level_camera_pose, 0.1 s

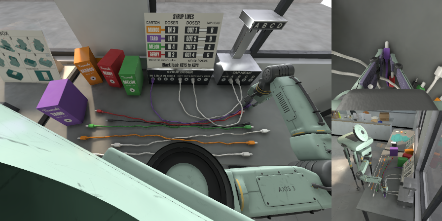R 488 525 380, 20 98 9, 40 0 -91, 16. Base. Head 24 57. Camera 548, 0 84 55, 100 0 0
R622631345520598509540500409016 B500500500 E500500

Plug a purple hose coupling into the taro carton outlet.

R622631345520598509540500409009 E501499
